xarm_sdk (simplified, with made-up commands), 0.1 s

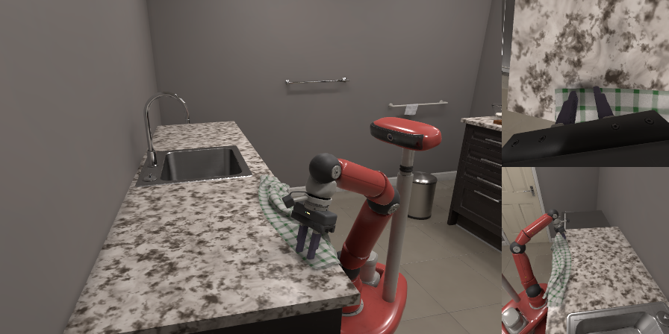R 471 17 931, 24 -9 -97, -34 -94 0, 30. Camera 1134 317 1415, -77 -54 -33, -57 82 -3
arm.set_servo_cartesian([470.9, 16.6, 930.6, 179.8, -15.0, -20.1])
arm.set_gripper_position(234)

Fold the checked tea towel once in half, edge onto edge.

arm.set_servo_cartesian([470.5, 17.6, 926.1, 179.8, -15.0, -20.1])
